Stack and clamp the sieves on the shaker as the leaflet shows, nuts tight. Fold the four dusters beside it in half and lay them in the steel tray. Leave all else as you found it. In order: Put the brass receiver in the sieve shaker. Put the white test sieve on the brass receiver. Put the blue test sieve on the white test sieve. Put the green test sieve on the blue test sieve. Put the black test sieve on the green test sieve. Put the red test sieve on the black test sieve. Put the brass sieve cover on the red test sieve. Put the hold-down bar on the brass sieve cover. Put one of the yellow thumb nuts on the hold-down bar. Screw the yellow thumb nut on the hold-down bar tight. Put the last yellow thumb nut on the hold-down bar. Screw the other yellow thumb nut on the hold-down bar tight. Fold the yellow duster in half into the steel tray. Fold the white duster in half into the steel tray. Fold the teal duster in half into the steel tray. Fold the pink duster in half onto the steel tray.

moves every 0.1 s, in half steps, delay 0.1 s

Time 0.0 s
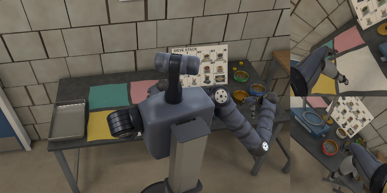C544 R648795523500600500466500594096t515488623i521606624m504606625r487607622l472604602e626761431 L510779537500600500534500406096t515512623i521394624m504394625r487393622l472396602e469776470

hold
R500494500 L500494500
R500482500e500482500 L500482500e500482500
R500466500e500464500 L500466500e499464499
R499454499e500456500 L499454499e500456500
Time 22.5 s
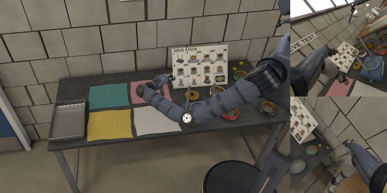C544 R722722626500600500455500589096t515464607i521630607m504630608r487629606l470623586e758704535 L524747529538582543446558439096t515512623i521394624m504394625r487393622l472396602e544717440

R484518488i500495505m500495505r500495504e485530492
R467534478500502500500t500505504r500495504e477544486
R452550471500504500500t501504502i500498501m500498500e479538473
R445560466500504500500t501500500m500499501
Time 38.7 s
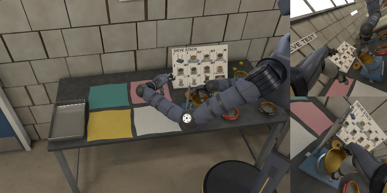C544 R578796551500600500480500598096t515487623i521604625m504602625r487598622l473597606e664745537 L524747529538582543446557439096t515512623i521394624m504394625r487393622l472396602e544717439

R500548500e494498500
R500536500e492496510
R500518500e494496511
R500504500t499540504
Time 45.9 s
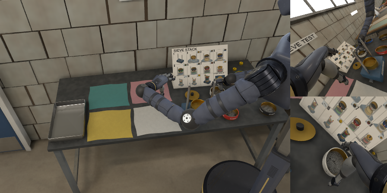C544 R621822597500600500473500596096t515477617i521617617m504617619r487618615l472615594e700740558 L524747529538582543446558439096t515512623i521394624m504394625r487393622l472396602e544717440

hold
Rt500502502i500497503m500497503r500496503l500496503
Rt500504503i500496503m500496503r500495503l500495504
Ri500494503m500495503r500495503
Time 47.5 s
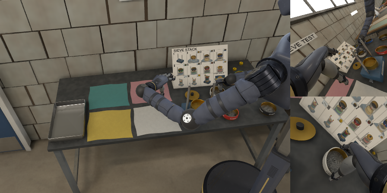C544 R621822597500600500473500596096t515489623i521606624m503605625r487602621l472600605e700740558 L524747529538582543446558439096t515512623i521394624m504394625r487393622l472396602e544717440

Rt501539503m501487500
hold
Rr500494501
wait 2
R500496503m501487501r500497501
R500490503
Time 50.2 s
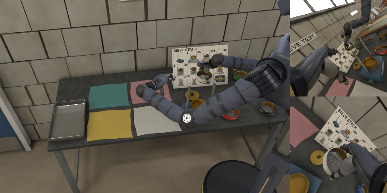C544 R585774585500600500480500598096t515489623i521606624m504605625r487600622l472600605e670739560 L524747529538582543446557439096t515512623i521394624m504394625r487393622l472396602e544717439

R442494450e441498473
R460496431e459502467
R484498420
R503498417
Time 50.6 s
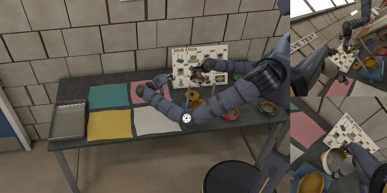C544 R576773571500600500480500598096t515489623i521606624m504605625r487600622l472600605e660739553 L524747529538582543446558439096t515512623i521394624m504394625r487393622l472396602e544717440

R512502417
R511506420
R508520434
R505534455
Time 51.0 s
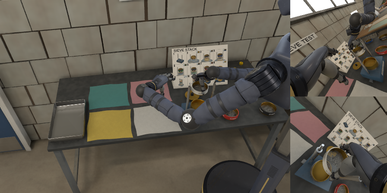C544 R578775554500600500480500598096t515489623i521606624m504605625r487600622l472600605e661742544 L524747529538582543446558439096t515512623i521394624m504394625r487393622l472396602e544717440

R503540476t500537503i499479504r500497500
R502538493e506502497
R501528501
R501518501r500496501
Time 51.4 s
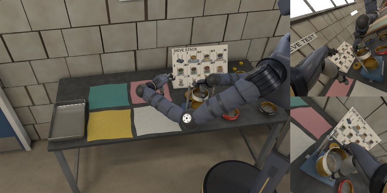C544 R578783551500600500480500598096t515489623i521605624m504605625r487601622l472600605e662743543 L524747529538582543446558439096t515512623i521394624m504394625r487393622l472396602e544717440

R501508499
R501502499
hold
hold
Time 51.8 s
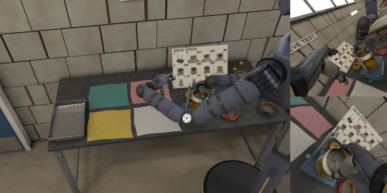C544 R578785551500600500480500598096t515489623i521605624m504605625r487600622l472600605e663743542 L524747529538582543446558439096t515512623i521394624m504394625r487393622l472396602e544717440

R501512501
R501526499
R502536496
R502540496
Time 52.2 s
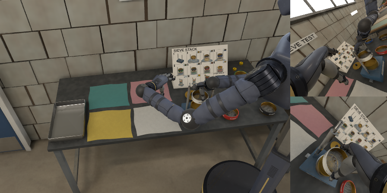C544 R578790551500600500480500598096t515489623i521605624m504605625r487600622l472600605e663744541 L524747529538582543446558439096t515512623i521394624m504394625r487393622l472396602e544717440

R501538499
R501530499
R500524500
R500518500
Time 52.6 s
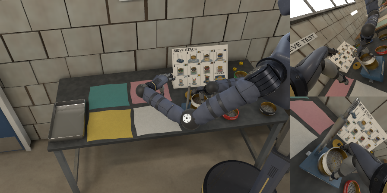C544 R579797551500600500480500598096t515489623i521605624m504605625r487600622l472600605e664744540 L524747529538582543446558439096t515512623i521394624m504394625r487393622l472396602e544717440

R500508500
hold
hold
R501502499t500536503i499478504m501485501
R501506499
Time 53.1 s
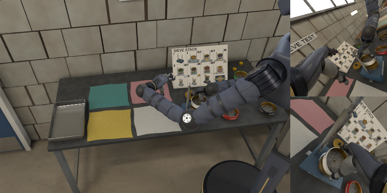C544 R579799551500600500480500598096t515489623i521605624m504605625r487600622l472600605e664744540 L524747529538582543446558439096t515512623i521394624m504394625r487393622l472396602e544717440

R500508500
R500508500
R500506500
R501506499
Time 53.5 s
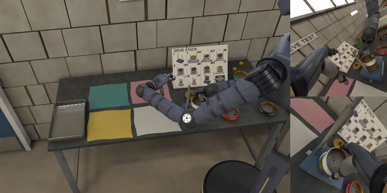C544 R579801551500600500480500598096t515488623i521605624m504604625r487600622l472600605e664744539 L524747529538582543446558439096t515512623i521394624m504394625r487393622l472396602e544717440

R501508499
R500508500
hold
hold
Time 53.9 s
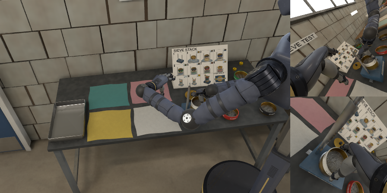C544 R579802550500600500480500598096t514488623i521605624m504604625r487600622l472600605e663744539 L524747529538582543446558439096t515512623i521394624m504394625r487393622l472396602e544717440

hold
R501502499t500518504i499490503m500493501r500498500
R501500499t501500500i500500501m500500501r501500500
Rt500499500i500501499m500501500r500502500l500501499
Rt500498499i500502498m500503499r500503500l500502499
Rt500498499i500504497m500504498r500504500l500504498
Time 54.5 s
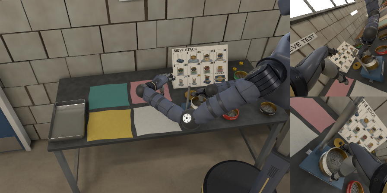C544 R579802550500600500480500598096t514486622i522607623m504606625r487602622l472600605e664744539 L524747529538582543446558439096t515512623i521394624m504394625r487393622l472396602e544717440

Rt500494497i500509495m500508496r500510496l500508495
Rt501487493i500513492m500510494r500511495l500512492
Rt499492495i500508495r500510495
Rt498496497i500502499r500508496
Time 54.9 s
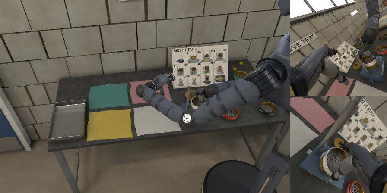C544 R579802550500600500480500598096t514477618i522617617m504615620r487612618l472609599e664744539 L524747529538582543446558439096t515512623i521394624m504394625r487393622l472396602e544717440

Rt500500499l500504497
Rt502501500
hold
hold
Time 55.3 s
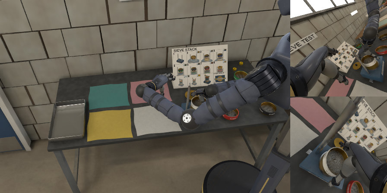C544 R579802550500600500480500598096t514476616i522617617m504617619r487618615l472614595e664744539 L524747529538582543446558439096t515512623i521394624m504394625r487393622l472396602e544717440

R500476500e501498510
R500450500e502498514
R500426500e499498514
R501410504e494496514
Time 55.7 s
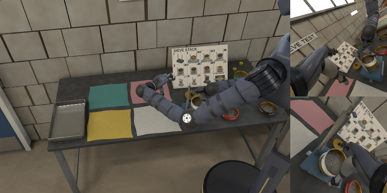C544 R579796550500600500480500598096t515477617i522617617m504617619r487618615l472615595e664744541 L524747529538582543446558439096t515512623i521394624m504394625r487393622l472396602e544717440

R498406515e489492518
R496416531e485488525
R493444560e487486536
R488474586e492484545
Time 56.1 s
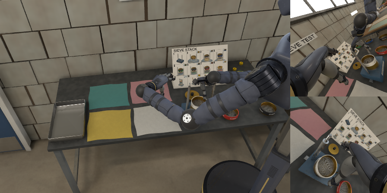C544 R578775555500600500480500598096t515476617i522617617m504617619r487618615l472615595e661742547 L524747529538582543446558439096t515512623i521394624m504394625r487393622l472396602e544717440

R488492597e496484547
R495498596e503484545
R519502590
R545506577
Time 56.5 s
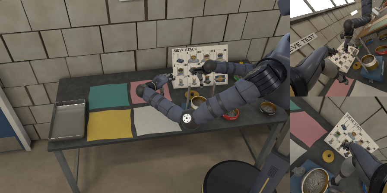C544 R576773576500600500480501598096t515476617i522617617m504617619r487618615l472615595e663739557 L524747529538582543446558439096t515512623i521394624m504394625r487393622l472396602e544717439

R572510556
R589510539
R595512528e595502519
R595512525e597496518
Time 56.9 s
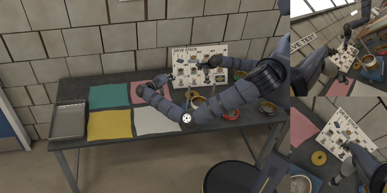C544 R593775588500600500480500598096t515476617i522617617m504617619r487618615l472615595e681739562 L524747529538582543446558439096t515512623i521394624m504394625r487393622l472396602e544717440

R595512525e597490512
R595514525e597486509
R594516523e596480508
R594518521e596472505
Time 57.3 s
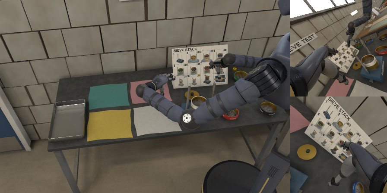C544 R614779594500600500480500598096t515476617i522617617m504617619r487618615l472615595e703736565 L524747529538582543446558439096t515512623i521394624m504394625r487393622l472396602e544717440

R595522516500498500500e596464502
R594526512500496500500e595458501
R594528509500496500500e592452501
R593528508500496500500e586444500
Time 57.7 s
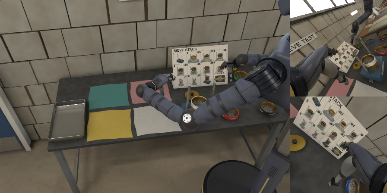C544 R635784597500600500478500598096t515476617i522617617m504617619r487618615l472615595e724727565 L524747529538582543446558439096t515512623i521394624m504394625r487393622l472396602e544717440

R593530508500494500500
R595532506500494500500
R593534505500496500500
R593532505500496500500
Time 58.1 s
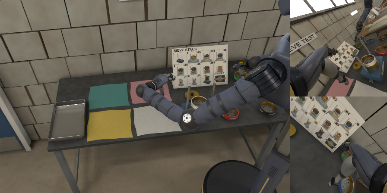C544 R656790599500600500474500596096t515476617i522617617m504617619r487618615l472615595e740713565 L524747529538582543446558439096t515512623i521394624m504394625r487393622l472396602e544717440

R593532505501496499500
R592532506500496500500e537440505
R593532508500494500500
R592534506500494500500
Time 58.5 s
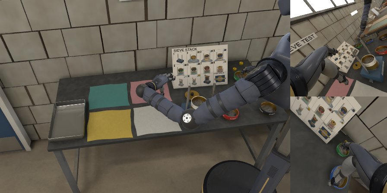C544 R676798600499600500470500595096t515476617i522617617m504617619r487618615l472615595e749700565 L524747529538582543446558439096t515512623i521394624m504394625r487393622l472396602e544717440

R586544503500496500500
R576552504501496499500
R551560503
R523562501
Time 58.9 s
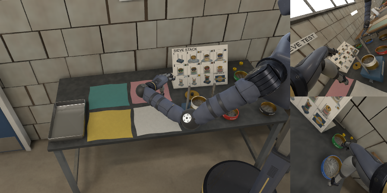C544 R694808601500600500467500594096t515476617i522617617m504617619r487618615l472615595e752701559 L524747529538582543446558439096t515512623i521394624m504394625r487393622l472396602e544717440

R506556500500500500500
R500546500e482538486
R500534500
R500522500
